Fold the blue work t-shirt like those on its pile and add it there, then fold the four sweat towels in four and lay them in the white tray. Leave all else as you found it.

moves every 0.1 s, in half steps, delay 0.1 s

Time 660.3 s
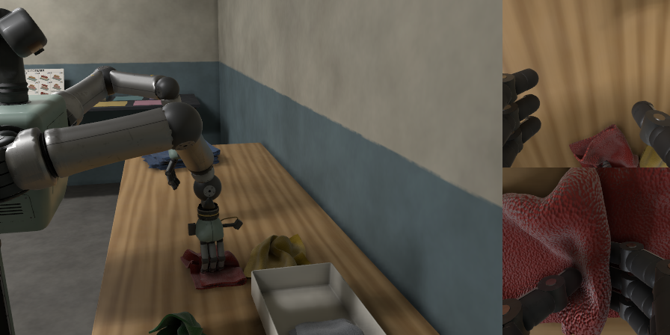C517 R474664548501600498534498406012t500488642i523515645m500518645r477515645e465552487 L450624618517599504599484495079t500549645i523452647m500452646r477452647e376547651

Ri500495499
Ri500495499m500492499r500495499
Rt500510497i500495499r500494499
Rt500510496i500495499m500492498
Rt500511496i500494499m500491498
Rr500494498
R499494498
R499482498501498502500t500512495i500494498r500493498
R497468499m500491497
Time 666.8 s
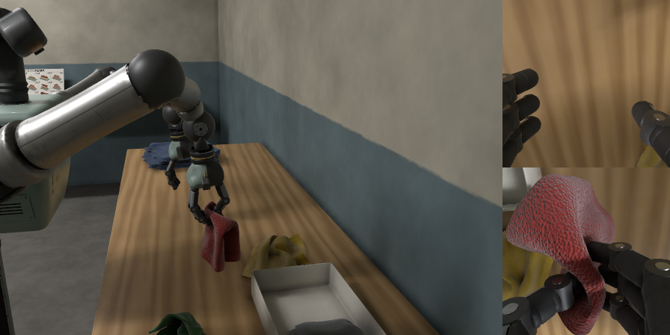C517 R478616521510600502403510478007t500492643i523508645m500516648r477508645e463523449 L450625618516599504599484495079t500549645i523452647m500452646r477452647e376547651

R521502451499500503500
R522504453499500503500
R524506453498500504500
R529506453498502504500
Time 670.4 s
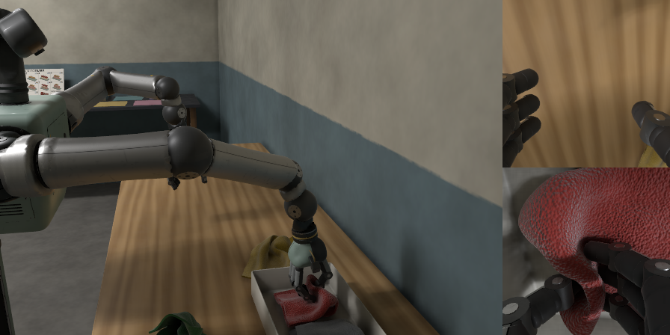C517 R542657504517598504404517479007t500491643i523507644m500516647r477508645e473559460 L450625618516599503599484495079t500549645i523452647m500452646r477452647e376547651

R499502498
Rt500512494
R499500498t500507497i500499500m500490497r500499500
R499498498t500500499i500503501m500494498r500502501
R499496498t500491502i500509502m500500499r500509502
R500496500t500494502i500506502m500497499r500505502
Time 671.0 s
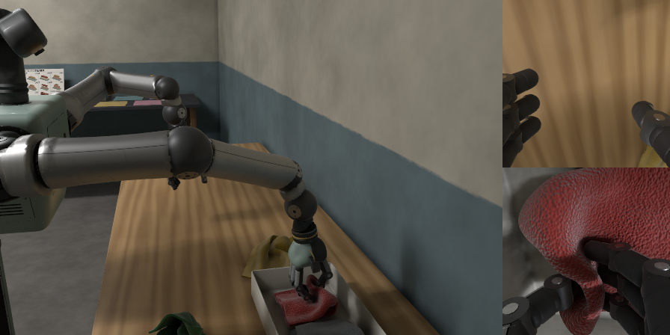C517 R542657504517598503404517479008t500490644i523508645m500516648r477509645e473559460 L450625618516599503599484495079t500549645i523452647m500452646r477452647e376547651

Rt500492501i500508501m500501499r500508501
R500498500i500505501m500499499r500502500
R502496499t500492500i500509501m500503500r500505500
Rt500498500i500506501m500501500r500501500
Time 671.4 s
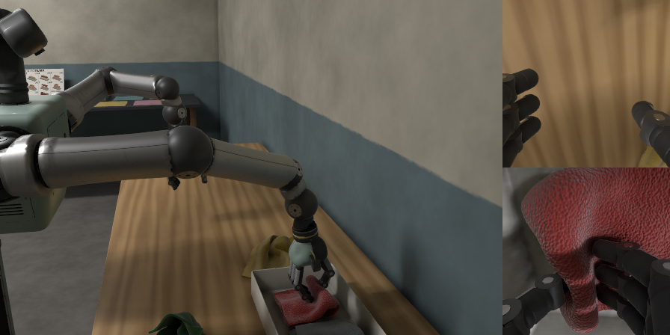C517 R543656504517598504404517479016t500482645i523515646m500516646r477516647e473559460 L450625618516599503599484495079t500549645i523452647m500452646r477452647e376547651

R502494499t500497500i500508500m500505500r500504500
R502492499t500500499m500503500r500502500
R503490498502500496500t500496500i500508500m500506500r500505500
R503486498502500492500t500499500i500503500m500502500r500502500
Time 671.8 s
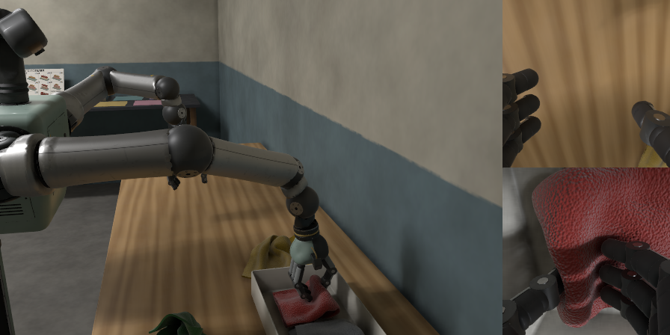C517 R543655504517598504404517479023t500478645i523523647m500519646r477519647e473558461 L450625618516599503599484495079t500549645i523452647m500452646r477452647e376547651

R502480499502500492500t500496500i500502500m500504500r500505500
R503472501502500492500t500498500i500498500m500502500r500502500
R502464499503500491500t500495500i500501500m500505500r500505500
R499456498503500491500t500498500i500499500m500502500r500502500
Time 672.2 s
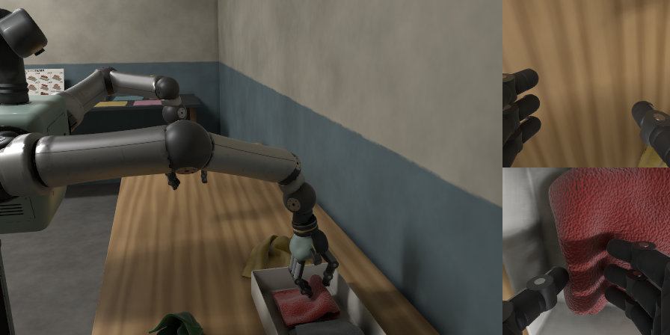C517 R544651504523597505405523479030t500475645i523526647m500523647r477523647e473555457 L450625618516599503599484495079t500549645i523452647m500452646r477452647e376547651

R492444488502500492500t500495500i500503500m500504500r500504500
R486432478502500492500t500499500i500501500m500501500r500501500
R478428462501500494500t500496500i500504500m500504500r500504500
R473430444t500499500i500501500m500501500r500501500
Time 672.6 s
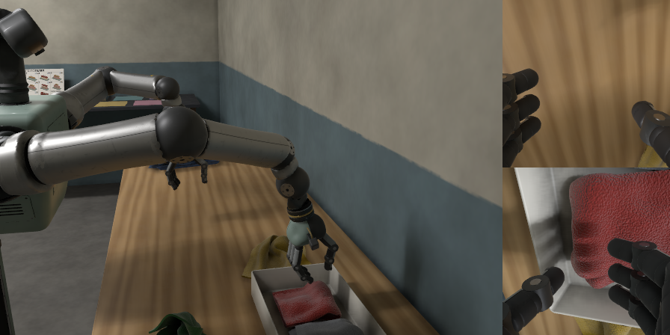C517 R543639502529595507407530480038t500472645i523527647m500527647r477527647e471547448 L450625618516599503599484495079t500549645i523452647m500452646r477452647e376547651

R472438428t500496500i500504500m500504500r500504500
R473444418500500504500t500499500i500501500m500501500r500501500
R473452410499500506500t500496500i500504500m500504500r500504500
R473462408499500506500t500493500i500507500m500507500r500507500
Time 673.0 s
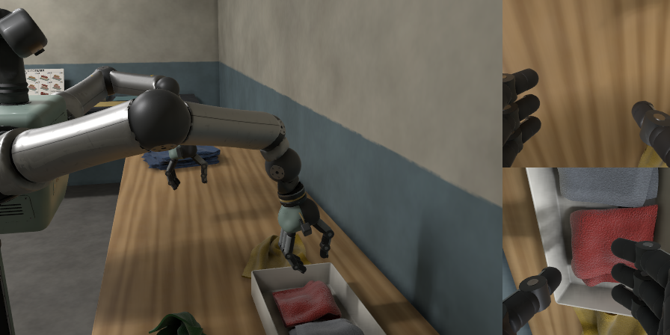C517 R537625487529595507407530480043t500469645i523530647m500530647r477530647e466537431 L450625618516599503599484495079t500549645i523452647m500452646r477452647e376547651

R476470408499500506500t500490500i500510500m500510500r500510500
R481474415499500506500t500488500i500511500m500511500r500511500
R484480432499500506500t500487500i500511500m500511500r500512500
R489486450499500506500t500489500i500509500m500509500r500509500
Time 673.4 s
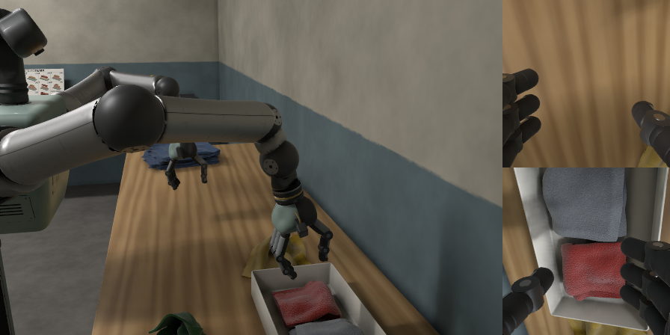C517 R533618468526596506406527480060t500461645i523539647m500539647r477539647e459534416 L450625618516599503599484495079t500549645i523452647m500452646r477452647e376547651

R495492474t500493500m500506500
R497498492
hold
hold
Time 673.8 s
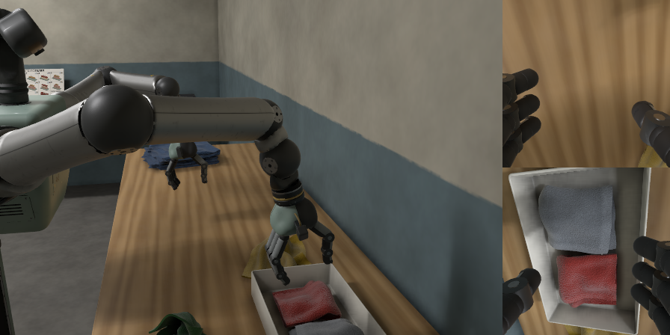C517 R531616461524597506405524479079t500451645i523547647m500547647r477547647e457534412 L450625618516599503599484495079t500549645i523452647m500452646r477452647e376547651

R491498497498498501500 L505500485500496500500t500496500i500504500m500504500r500504500
R482498490498494501500 L511500469500494500500t500492500i500507500m500507500r500507500
R473498484498492501500 L518500450498492501500t500489500i500510500m500510500r500510500
R464498481497490502500 L525500436498488504500t500490500i500511500m500511500r500511500e566466474
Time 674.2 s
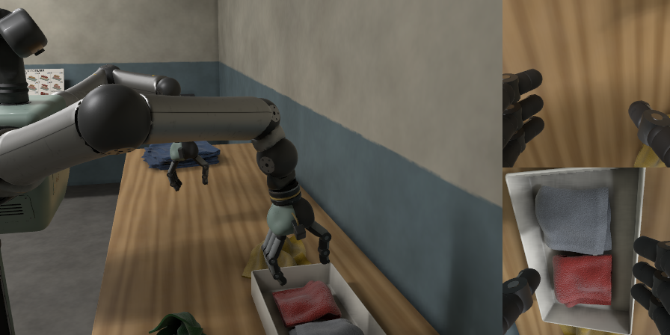C517 R529616460523597505406524476079t500451645i523547647m500547647r477547647e456534411 L452625613516599504599484498070t500545645i523457647m500457646r477457647e379545650

R454496477497486502500 L535502422498484504500t500491500i500511500m500511500r500511500e583448458
R448496474497484502500 L542504413498482504500t500496500i500505500m500505500r500505500e592450447
R445496474495484503500 L542504411496480505500t500495500i500504500m500504500r500504500e592466443
R443498475495482503500 L543504412496480505500t500497500i500501500m500501500r500501500e588480441
